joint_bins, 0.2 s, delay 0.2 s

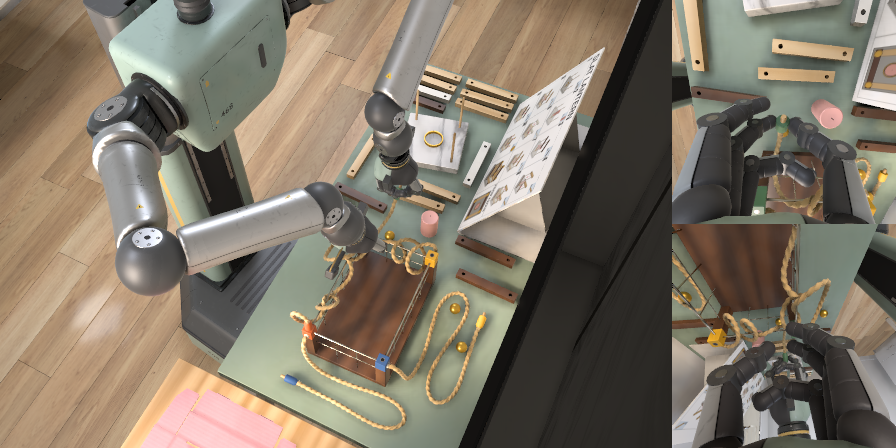R joints 111 38 -113 115 -52 23 -18, 454 -62 192, -13 39 -91, -98 -18 7, 13, tips 0 -19 145, 23 11 147, 0 11 147, -23 -21 97. L joints 114 17 -126 119 -63 10 15, 422 127 112, -2 16 -99, 99 16 0, 11, tips 0 14 144, 23 -24 146, 0 -15 149, -23 22 97. Torso joints 720. Base. Camera 905 -639 1442, -35 39 -85, 81 59 -6

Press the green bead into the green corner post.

128 128 128 128 128 128 128 26 128 128 128 128 128 128 128 128 128 128 128 128 128 128 128 128 128 129 128 0 128 128 128 128 128 128 128 128 128 128 128 128 128 128 128 128
